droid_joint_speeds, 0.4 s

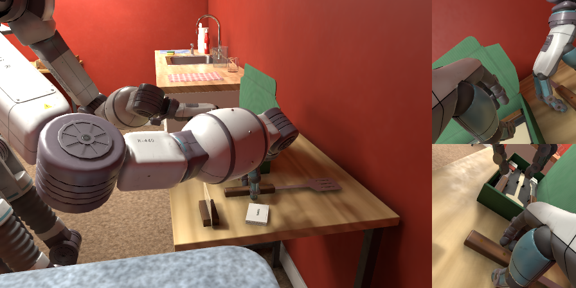R joints 61 39 -59 80 91 -66 -64, 692 -148 20, 0 1 -100, 2 100 1, 47, tips 21 24 153, 30 92 155, 6 92 154. L joints 32 23 -51 120 -26 -73 57, 624 -9 119, 50 1 -86, -86 2 -50, 35, tips 22 -30 153, 30 -85 154, 5 -85 155. Torso joints 536. Base. Camera 457 -944 502, 15 91 -38, 99 -17 -1

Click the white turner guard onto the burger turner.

[0.03, 0.01, -0.04, 0.01, 0.02, 0.02, 0.01, 0.79, 0.001, 0.013, -0.001, 0.000, -0.017, 0.000, -0.001, -0.016, 0.000, 0.00, 0.00, 0.00, 0.00, 0.00, 0.00, 0.00, 0.71, 0.000, 0.000, 0.000, 0.000, 0.000, 0.000, 0.000, 0.000, 0.000, -0.001, 0.000, 0.000, 0.000]
